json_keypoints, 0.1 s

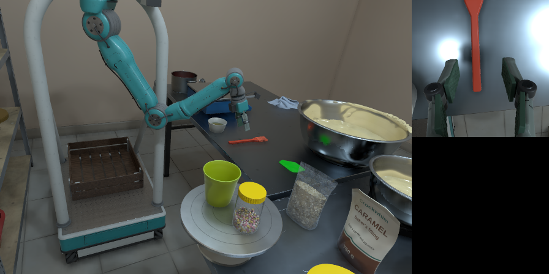R 630 557 90, 9 31 -95, 100 -3 9, 50. Camera 1596 -143 608, -79 42 -45, 42 90 10
{"arm": {"points": [618.2, 520.5, 203.3, 594.6, 558.5, 86.5, 664.4, 556.5, 92.9]}}

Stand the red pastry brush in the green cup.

{"arm": {"points": [619.6, 523.3, 196.9, 594.1, 558.5, 79.6, 664.1, 556.6, 84.9]}}
